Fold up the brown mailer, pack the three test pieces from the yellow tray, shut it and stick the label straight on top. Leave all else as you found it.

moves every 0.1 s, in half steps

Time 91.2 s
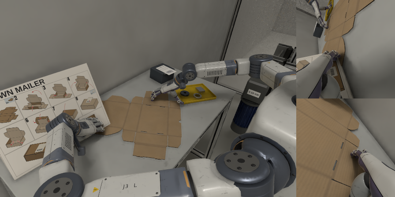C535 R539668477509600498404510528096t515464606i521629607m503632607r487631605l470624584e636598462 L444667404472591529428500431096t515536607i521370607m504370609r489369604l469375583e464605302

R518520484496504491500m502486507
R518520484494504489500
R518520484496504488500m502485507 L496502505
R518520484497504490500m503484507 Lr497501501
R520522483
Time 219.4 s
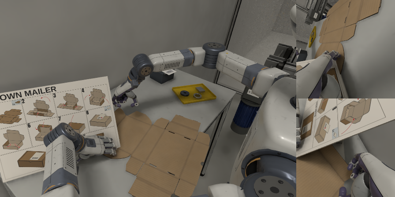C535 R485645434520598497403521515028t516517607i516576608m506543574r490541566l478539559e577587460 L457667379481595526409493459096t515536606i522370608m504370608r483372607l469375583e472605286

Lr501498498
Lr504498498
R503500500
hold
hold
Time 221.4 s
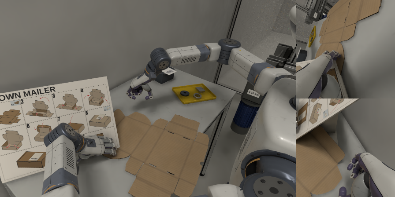C535 R503640444515599497404516522028t516517607i516576608m506543574r490541566l478539559e596585467 L457667379481595526409493459096t515536606i522370607m504370608r487369604l469375583e472605286

R585506526504522515500
R588508526504524515500
R586508525505524514500
R586506525504522512500
R581508524504522512500
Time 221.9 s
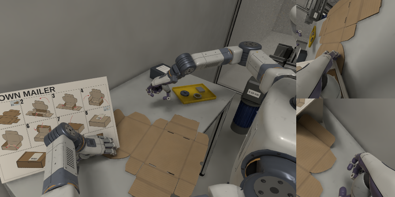C535 R524642451503600499409503541028t516517607i516576608m506543574r490541566l478539559e621587469 L457667379481595526409493459096t515536606i522370607m504370608r487369604l469375583e472605286

R554504515502514509500
R522502506
hold
hold
hold
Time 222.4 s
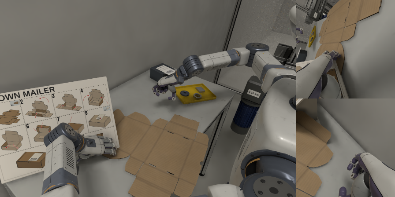C535 R529642452500600500411500545028t516517607i516576608m506543574r490541566l478539559e630588468 L457667379481595526409493458096t515536606i522370607m504370608r487369604l469375583e472605286

hold
hold
hold
hold
hold
hold
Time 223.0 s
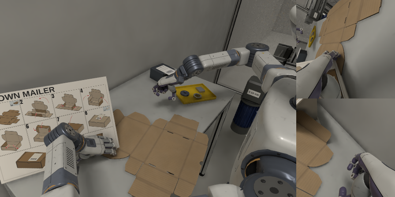C535 R529642452500600500411500545028t516517607i516576608m506543574r490541566l478539559e630588468 L457667379481595526409493459096t515536606i522370607m504370608r487369604l469375583e472605286

hold
hold
hold
hold
hold
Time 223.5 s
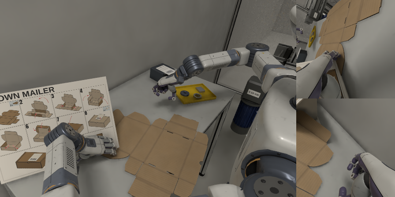C535 R529642452500600500411500545028t516517607i516576608m506543574r490541566l478539559e630588468 L457667379481595526409493459096t515536606i522370607m504370608r487369604l469375583e472605286

hold
hold
hold
hold
hold
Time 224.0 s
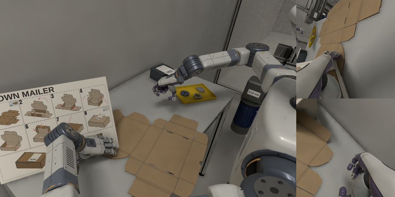C535 R529642452500600500411500545028t516517607i516576608m506543574r490541566l478539559e630588468 L457667379481595526409493459096t515536606i522370607m504370608r487369604l469375583e472605286

hold
hold
hold
hold
hold
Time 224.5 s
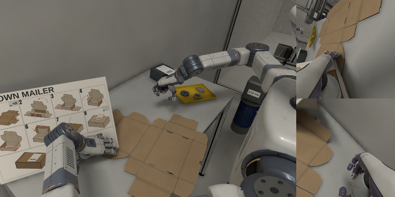C535 R529642452500600500411500545028t516517607i516576608m506543574r490541566l478539559e630588468 L457667379481595526409493459096t515536606i522370607m504370608r487369604l469375583e472605286

hold
hold
hold
hold
hold
